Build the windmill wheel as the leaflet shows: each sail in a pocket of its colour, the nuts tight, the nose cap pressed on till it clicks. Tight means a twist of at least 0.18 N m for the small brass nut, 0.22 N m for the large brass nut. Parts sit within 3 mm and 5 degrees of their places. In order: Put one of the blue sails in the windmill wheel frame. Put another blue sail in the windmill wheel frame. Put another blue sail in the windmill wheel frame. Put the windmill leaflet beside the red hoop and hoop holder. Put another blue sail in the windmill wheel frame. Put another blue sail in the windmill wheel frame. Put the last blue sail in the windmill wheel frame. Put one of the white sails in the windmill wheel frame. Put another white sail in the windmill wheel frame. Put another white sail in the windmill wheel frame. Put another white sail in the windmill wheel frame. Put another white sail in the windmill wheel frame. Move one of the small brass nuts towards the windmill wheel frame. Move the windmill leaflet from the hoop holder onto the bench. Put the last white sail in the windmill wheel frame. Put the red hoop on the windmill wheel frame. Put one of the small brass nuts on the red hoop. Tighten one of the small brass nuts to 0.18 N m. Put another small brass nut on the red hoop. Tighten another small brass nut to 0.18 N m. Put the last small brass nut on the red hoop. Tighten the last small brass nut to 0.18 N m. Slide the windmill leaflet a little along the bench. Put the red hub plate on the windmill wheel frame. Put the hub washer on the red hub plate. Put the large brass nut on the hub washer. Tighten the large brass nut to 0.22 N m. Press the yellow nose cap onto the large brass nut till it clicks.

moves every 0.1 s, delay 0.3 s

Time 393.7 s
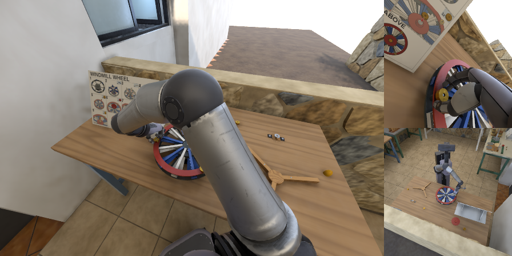C546 R455614341500600500543500590031t513517605i520561605m505561605r492534555e500526288 E474546

R500500498500436500500
R499500499500441500500e560519535
R499500499500445500500
R499499500500448501500
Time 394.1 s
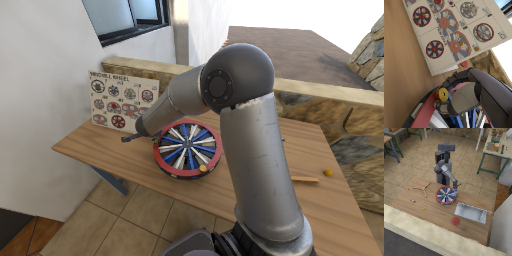C546 R455614341501600499466501594031t513517605i520561605m505561605r492534556e516523292 E474546

R500499501500449501500
R501499501500448501500
R501499501500446500500
R501499500500442500500
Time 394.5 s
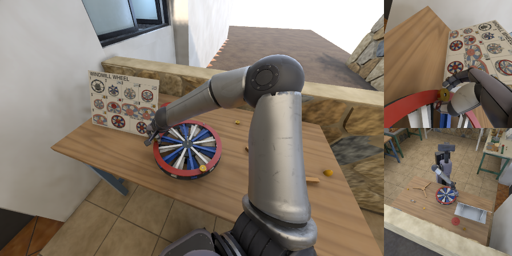C546 R454614340501600499417501556031t513517605i520561605m505561605r492534556e537536307 E474546

R501499500500437501500
R500499499500432501500
R500499498500430501500
R499499498500429501500e444526510
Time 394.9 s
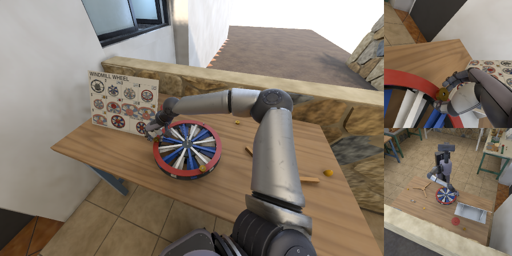C546 R454614341502600500400502498031t513517605i520561605m505561605r492534556e543556316 E474546

R499500498500429501500
R499500498500429501500
R499500498500429500500
R499499497500434499500
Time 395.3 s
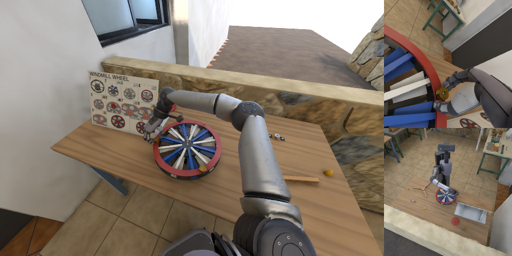C546 R455614341501600501431501428031t513517605i520561605m505561605r492534556e527566319 E474546

R500498497500453499500
hold
R501498499501491499500
hold
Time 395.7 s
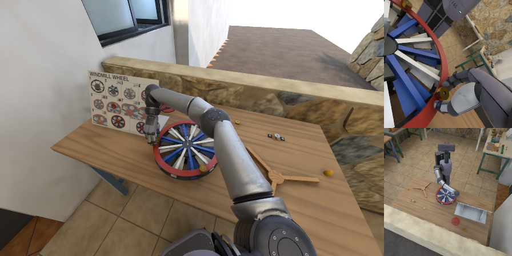C546 R455615341499600500501500400031t513517605i520561605m505561605r492534556e505569316 E474546

hold
Rt500501500i500499500m500499500
Rt500505500i500495500m500495500
Rm500495500
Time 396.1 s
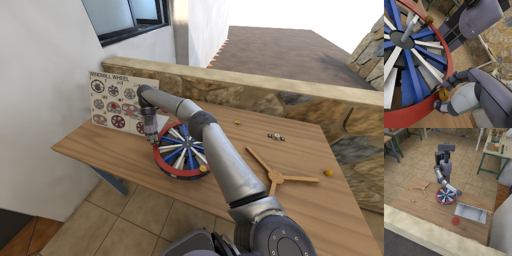C546 R455614340500600500515500401031t513517605i520561605m505561605r492534556e503569315 E474546

Rt500505500i500495500m500495500
Rt500505500i500495500m500495500
Rt499500500i500495500m500494500
Rt500503499i500498499m500498499
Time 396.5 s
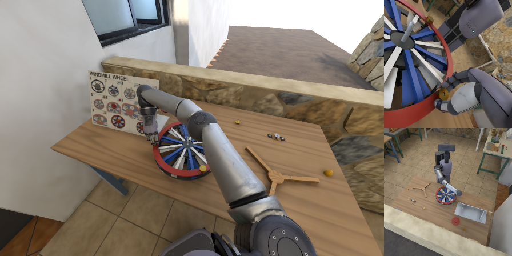C546 R455614341500600500515500401024t513521605i520558605m505557605r492534556e503569315 E474546

Rt501510497i499496498m500496497r500500498
R500500500500504500500t501517495i499494498m500494497
R500500499500522500500t501518495i499493498m500493497r500500497
R500499499501543500500i499492498m500492497e546497513
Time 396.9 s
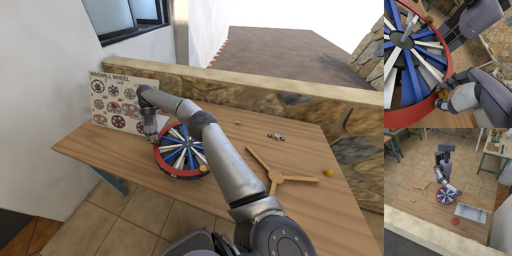C546 R455614341500600500515500401020t513521605i520555605m505554606r492534556e503569315 E474546

R500499499500560500500t502516495i499491497r500500498
R500499499500568500500r500500498
R500499499499571500500r500500498
R500499499499572500500
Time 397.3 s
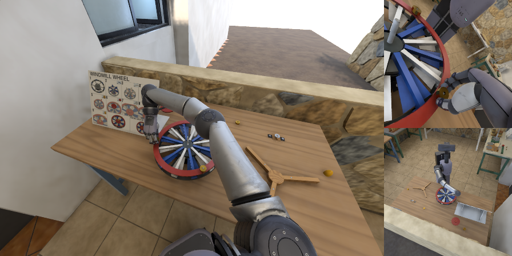C546 R455614341500600501487501401017t511524604i520555605m506554605r492534552e509568317 E474546

R500499499499571501500t504515495m499492497r500500498e561481492
R499499499500570501500
R499499499500567501500
R499499498500564501500r500501498e517455481
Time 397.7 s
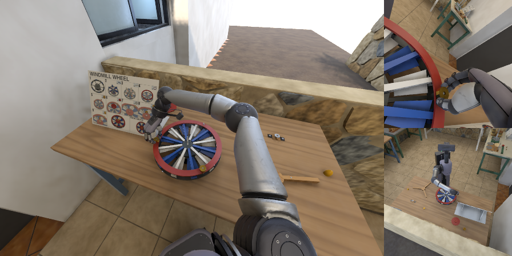C546 R455614341502600500420502440017t511524604i521555605m506554605r492534550e531564319 E474546

R498499498500559501500e496441475
R498499498500556501500
R498499498500553501500
R499499498500553500500t505517495i498493498m500495498r499501499
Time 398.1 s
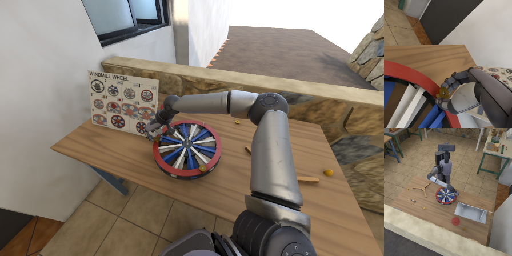C546 R455614341502600500401502511017t512524604i521555605m505553605r492534548e543554315 E474546

R500499499500554500500e416440437
R500498500501557500500
R500498500501562500500
R500499500501567500500e436497461
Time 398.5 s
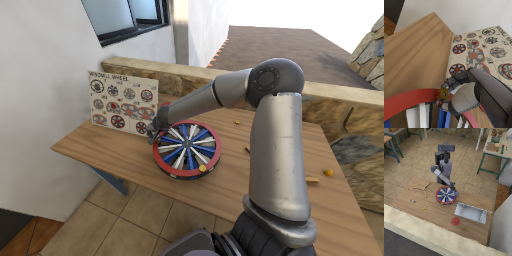C546 R454614340500600498430502571017t511524604i520554605m505553605r491535547e524525297 E474546

R499499500501570499500
R499499500501571499500e457518492
R498499499501571499500e467525508
R498500499500571499500e475531522
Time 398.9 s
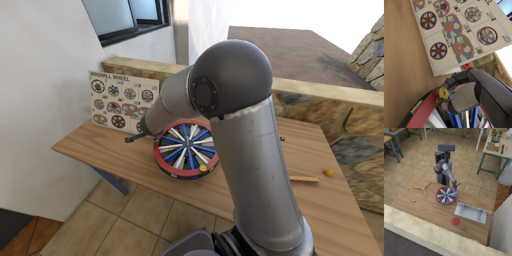C546 R455615341499600498485502599017t513524604i520554605m505553605r491536547e506521284 E474546

R499500499500571499500e478537528
R499500500499571499500
R499500499499571499500
R499500499499571500500e479548524
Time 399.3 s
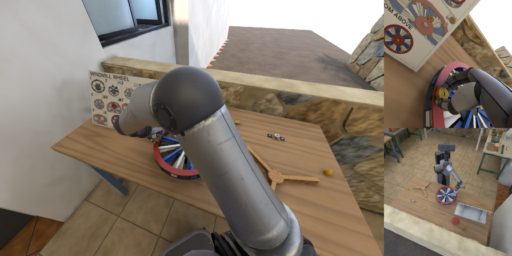C546 R455615341498600500568501573017t512523604i519554605m505552605r491536547e492530287 E474546

R499500499499571500500
R499500499499562500500
R500500499499541499500
hold
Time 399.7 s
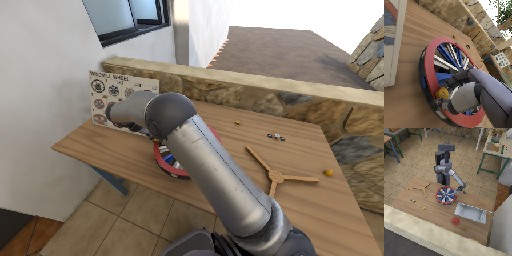C546 R455614341498600501600501501017t512523604i519554605m505553605r491536547e486544295 E474546

R500499499499507500500
R500499499499502500500
hold
hold
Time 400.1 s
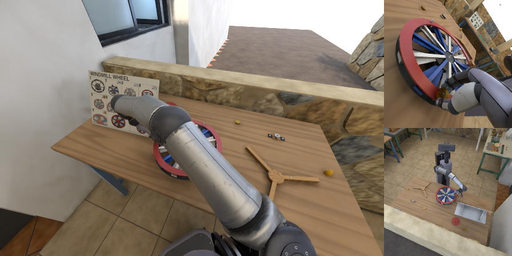C546 R455614341500600501594501466017t512524604i519554605m505553605r491536547e485552298 E474546

Rt505515496i499493498m500495498r500501500
Rt502506498i500497499m500498499
Rt500499500i500501500m500501500r500499500
R500500500499496500500t500498500i500502500m500502500r500499500
R500500500499478500500t500497500i500503500m500503500
R500500499499457500500t501497500i500504500m500504500e504470485
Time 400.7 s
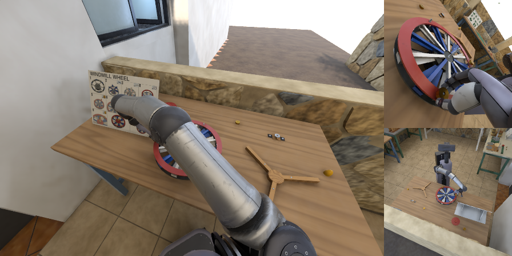C546 R455614341500600501594501465018t512523604i520555605m505554605r491536547e485552298 E474546

R500499498500441500500t501496500m500505500r500499503e510458481
R500498498500434500500t501497500i500503500r501498505e521455485
R499498498500432500500t501499500r501499506
R499499498500431500500m501501500r500499505e530460488
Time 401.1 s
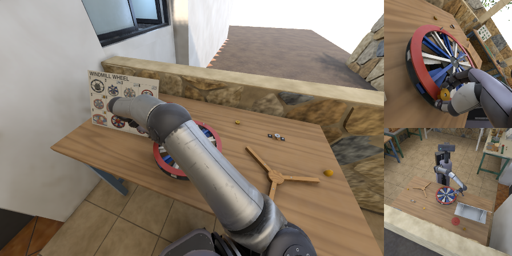C546 R455615341499600501600501501027t512519604i520559605m505559605r491535547e486545294 E474546

R499499498500431500500r500500504
R499499498500432500500
R499499498500432500500
R499499498500432500500
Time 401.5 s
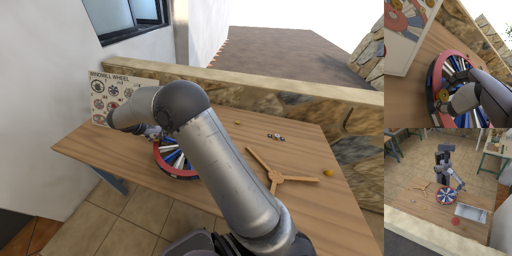C546 R455615341499600500577500564030t513518604i520561605m505561605r492533553e492534291 E474546

R499500498499432500500e546485508
R499500498499433500500
R499500498499436500500
R500500499500440501500e557514530
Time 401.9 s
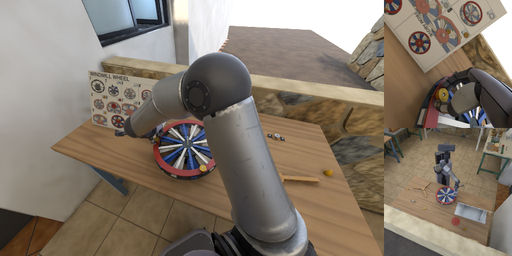C546 R455614341500600500500500600030t513518604i520561605m506561605r492534555e507523289 E474546

R500500499500445501500
R500500500500448501500
R499499500501450501500
R500499501501449500500
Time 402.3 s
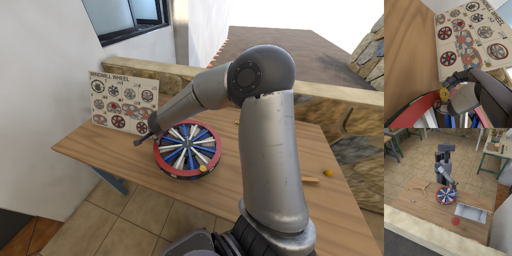C546 R455615341501600498435502576030t513518604i520561605m506561605r492534555e525526298 E474546

R501499501501448500500
R501499500500445500500
R501499500500440501500
R500499499500435501500
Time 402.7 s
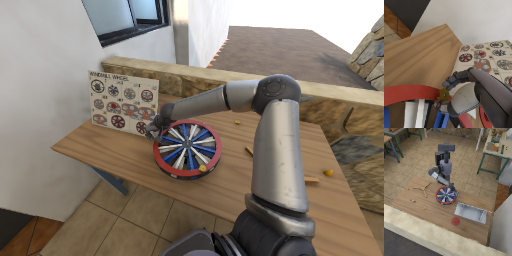C546 R454615341502600499404502529030t513518604i520561605m506561605r492534555e542545311 E474546

R500499499500432501500e465538516
R499499498500431501500
R499499498500430501500
R499500498500431501500
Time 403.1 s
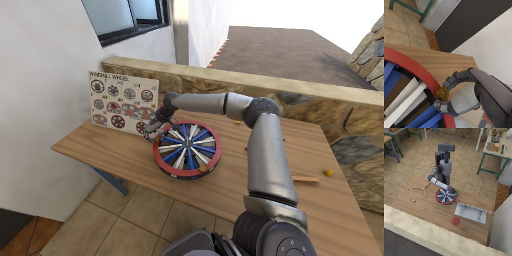C546 R455615341502600500408502461030t513518604i520561605m506561605r492534555e539561318 E474546

R499499498500431500500
R499499497500437500500
R500498497500457499500
hold
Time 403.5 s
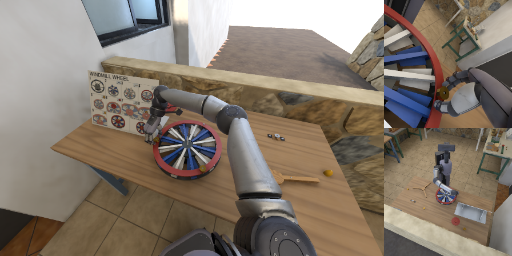C546 R455615341500600501454501411030t513518604i520561605m506561605r492534555e525566319 E474546

hold
R500499499501498499500
hold
hold
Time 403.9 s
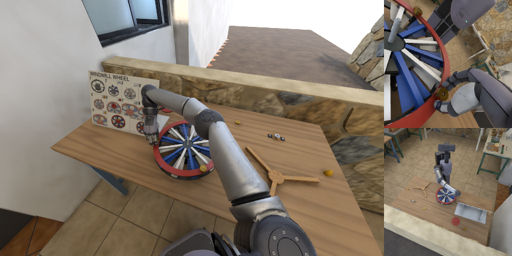C546 R455615340500600500499500400030t513518604i520561605m506561605r492534555e508568317 E474546

R500500499t500501500m500499500
Rt500504500i500496500m500495500
hold
Rt500504500m500495500
Rt500503500i500496500m500495500
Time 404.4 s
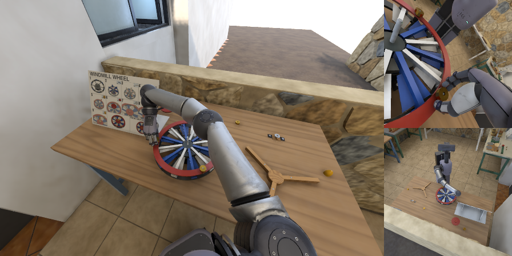C546 R455615340500600500500500400029t513518604i520561605m506561605r492534555e507568316 E474546

Rt500501500m500495500
Rt500498500i500496500m500501500
R500499499500503500500t500504499i500499500m499498499
R500499500501521500500t501516496i499495499m499493497r500500499
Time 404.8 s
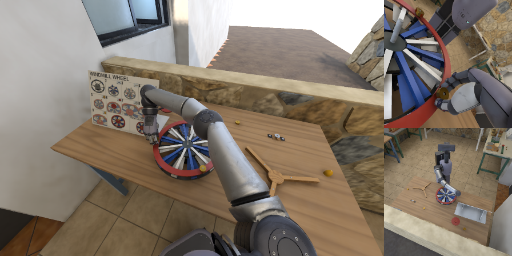C546 R455615340500600500500500400021t513521604i520555605m506555606r492534555e507568316 E474546

R499499500501542500500t502525492i499490496m499488495r500500497e545497510
R500499500500559500500t502519494i499491497m500490496
R500499499500567501500t502520493i499490496m500488495
R500499499500569501500t502522492i498489496m500487495r500500498
